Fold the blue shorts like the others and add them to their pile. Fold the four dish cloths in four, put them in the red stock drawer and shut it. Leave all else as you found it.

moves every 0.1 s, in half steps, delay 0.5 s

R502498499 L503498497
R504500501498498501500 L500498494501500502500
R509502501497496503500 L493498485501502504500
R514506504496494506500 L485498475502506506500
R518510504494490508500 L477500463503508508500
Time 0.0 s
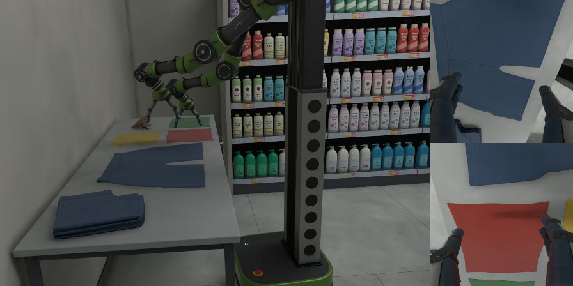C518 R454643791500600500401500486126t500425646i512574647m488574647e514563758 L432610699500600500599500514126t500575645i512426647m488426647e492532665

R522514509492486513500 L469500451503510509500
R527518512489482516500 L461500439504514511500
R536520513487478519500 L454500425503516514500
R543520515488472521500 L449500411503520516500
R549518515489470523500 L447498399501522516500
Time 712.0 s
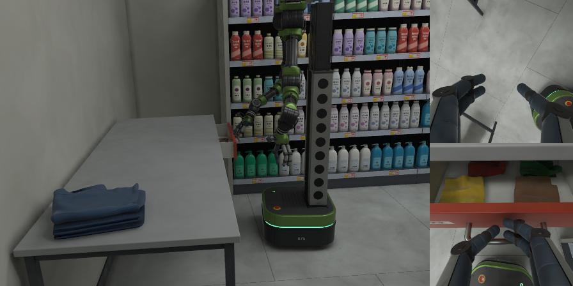C518 R525681857435576496489495599004t500489646i512511647m488510647e622597919 L574667681500597477461521589053t500536646i512465647m488465647e598586760

R462500500498502507500
R468498500497502505500
R473498501497502505500
R478498499
R483500499i500502501
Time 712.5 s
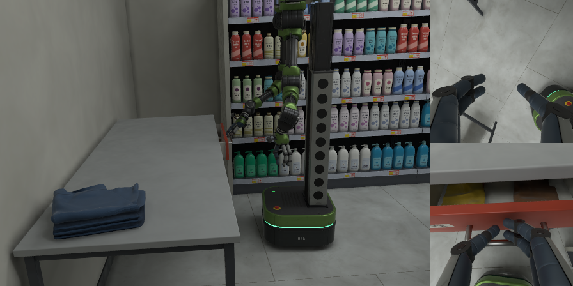C518 R513681857430572496491497600004t500489646i512511647m488510647e615598914 L574667681500597477461521589053t500536646i512465647m488465647e598586760

R489500499
hold
Ri500501500
hold
hold
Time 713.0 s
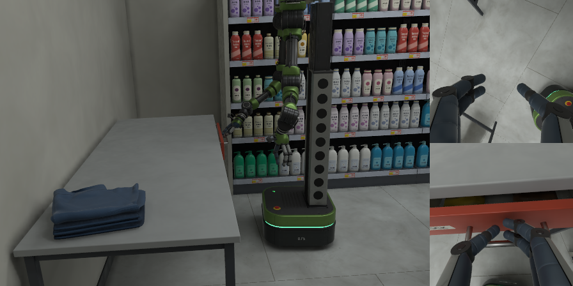C518 R508681856428569496493498600004t500489646i512511647m488510647e611597912 L574667681500597477461521589053t500536646i512465647m488465647e598586760

R500500500i500500501
R498500501
R494500500
R492500501
R492500501
R492500501
R492500501i500499500
R491500499
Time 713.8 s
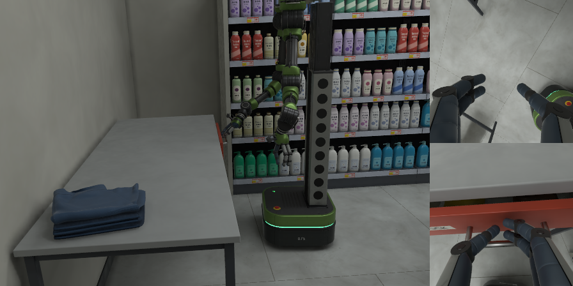C518 R507681856428569496493498600004t500489646i512511647m488510647e610597912 L574667681500597477461521589053t500536646i512465647m488465647e598586760

R491500499
R491500499
R492498501i500500499
R492498501
R492498501
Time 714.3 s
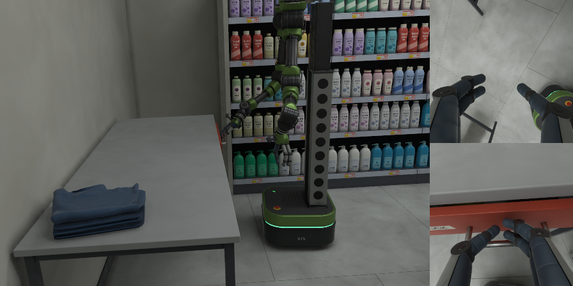C518 R505681856428569496493498600004t500489646i512510647m488510647e609597911 L574667681500597477461521589053t500536646i512465647m488465647e598586760

R492498501
R492500501
R494500500
R494500500i500500501
R494500500
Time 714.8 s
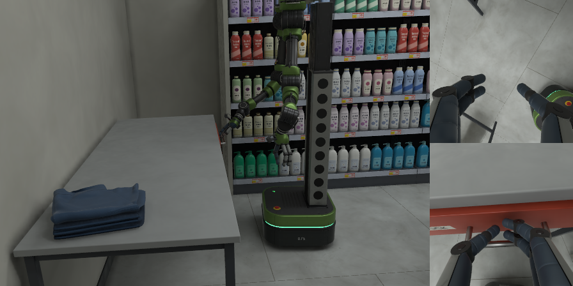C518 R503681856428569496493498600004t500489646i512510646m488510647e607597910 L574667681500597477461521589053t500536646i512465647m488465647e598586760

R494500502
R492498503
R492498501
R492498501
R489498499
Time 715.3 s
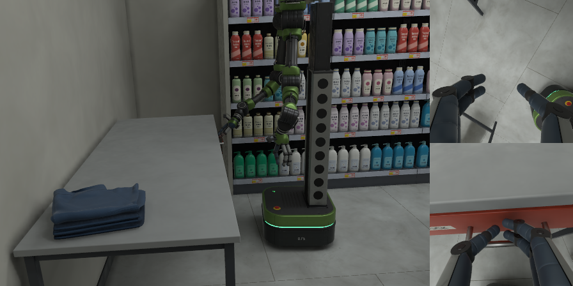C518 R501681856428569496493499600004t500489646i512510646m488510647e605597909 L574667681500597477461521589053t500536646i512465647m488465647e598586760

R503498501
hold
R502498499
Ri500501500
hold
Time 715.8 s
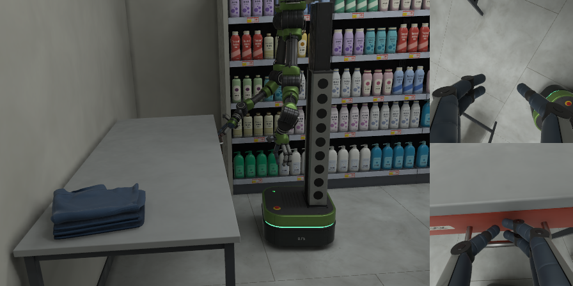C518 R500681856428570496493499600003t500489646i512509646m488510647e604597909 L574667681500597477461521589053t500536646i512465647m488465647e598586760

Ri500501500
R504496501t500499500i500502501m500501500
R509494501
R515492501t500498500i500504501m500502500 Lt500504500i500496500m500496500
R523490501i500503500m500502500
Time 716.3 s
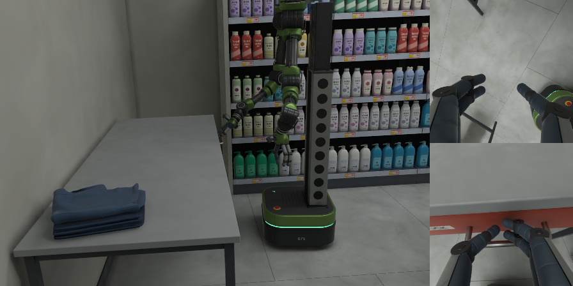C518 R500681856428569496493499600004t500489646i512510646m488510647e605597909 L574667681500597477461521589053t500536646i512465647m488465647e598586760

R532488502t500496499i500504499m500504500 Lt500506500i500494500m500494500
R541484503
R546478506t500494500i500505500m500506500 Lt500506500i500494500m500494500
R552474510501500497500t500493500i500506500m500507500
R556468515503498495500t500493500i500507500m500507500 Lt500506500i500494500m500494500
R557464519502496493500t500491500i500509500m500510500
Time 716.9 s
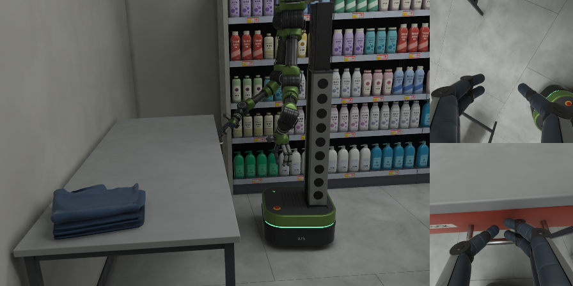C518 R502680856428569496493499600008t500487646i512513647m488512647e608597911 L574667681500597477461521589059t500539646i512462647m488462647e598586760

R558462521504496492500t500494500i500506500m500506500 Lt500506500i500494500m500494500
R556460521504496492500t500489500i500511500m500511500
R553460520504496492500t500494500i500506500m500506500 Lt500506500i500493500m500493500
R554460522504496492500t500488500i500513500m500513500 Li500495500
R554460522503496491500t500495500i500505500m500505500 Lt500506500i500494500m500493500
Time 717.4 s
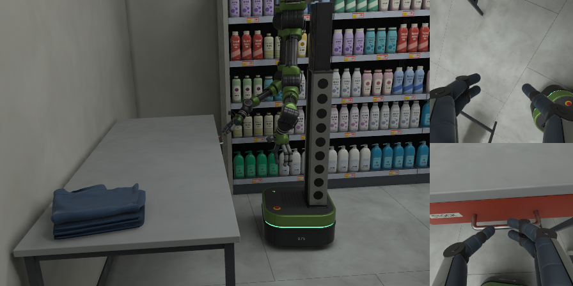C518 R512675857429571496492498600024t500478645i512520646m488520647e619597916 L574667681500597477461521589074t500546646i512455647m488455647e598586760

R554458522505496490500t500489500i500512500m500512500
R552458523505496490500t500495500i500505500m500505500 Lt500506499i500494499m500494499
R552458523506496492500t500488500i500512500m500512500
R553460525504496492500t500495500i500505500m500505500 Lt500506500i500493500m500494500
R553460525504496492500t500488500i500512500m500512500 Lt500505500i500495500m500496500
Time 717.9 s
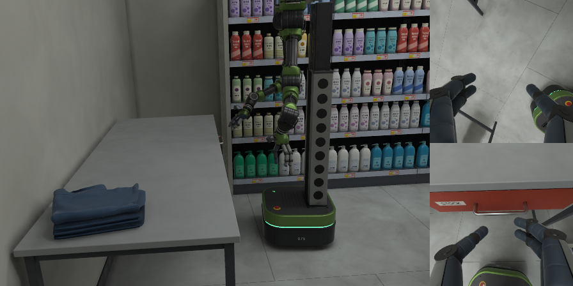C518 R523667861434575496489496599050t500466645i512533647m488533647e630596923 L574667681500597477461521589089t500553646i512447647m488447647e598586760

R553462525503496491500t500495500i500505500m500505500 Lt500506500i500494500m500494500
R553462527503496491500t500488500i500512500m500512500 Lt500504500
R551462527503496491500t500495500i500506500m500505500 Lt500506500i500494500m500494500
R546466525504496492500t500488500i500513500m500512500
R539470523504496494500t500495500i500506500m500506500 Lt500506500i500494500m500494500
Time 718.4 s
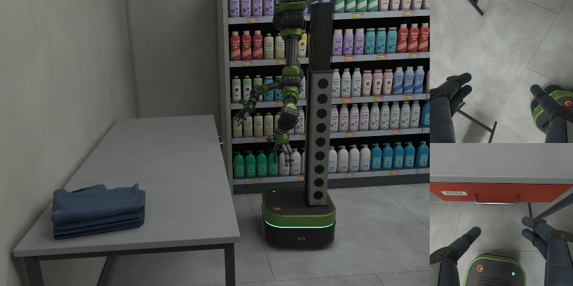C518 R534659866439579496485493599073t500454646i512544647m488544647e639593928 L574667681500597477461521589104t500561645i512440646m488439647e598586760

R534474518503496495500t500488500i500512500m500513500
R527478516503496495500t500494499i500506499m500506499 Lt500505500i500495500m500495500
R521484512t500487499i500513499m500513499
R514490510t500491500
R509494508i500507500 Lt500501500
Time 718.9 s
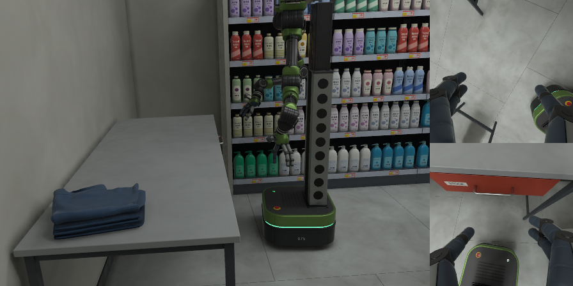C518 R544651871444583497482492598099t500441646i512558647m488557647e647590933 L574667681500597477461521589120t500569645i512432646m488432647e598586760

hold
hold
hold
hold
hold
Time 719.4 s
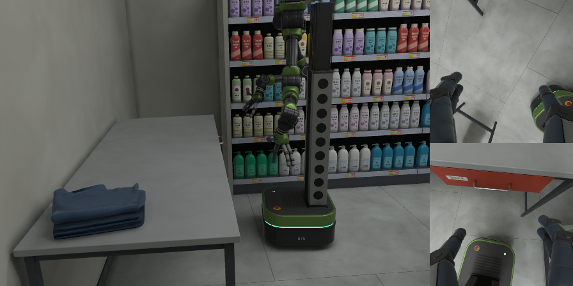C518 R549648873446584497480491597126t500426645i512573646m488573646e651588934 L574667681500597477461521589126t500575645i512426646m488426647e598586760

hold
hold
hold
hold
hold
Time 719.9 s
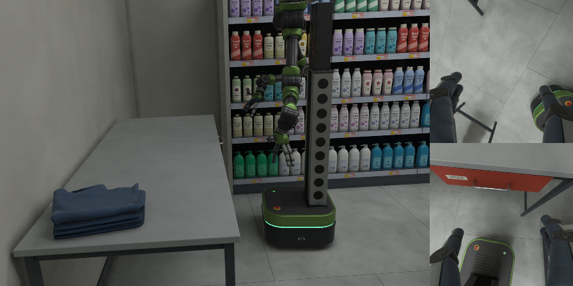C518 R549648874446584497480491597126t500425646i512574647m488574646e651588934 L574667681500597477461521589126t500575645i512426646m488426647e598586760

hold
hold
hold
hold
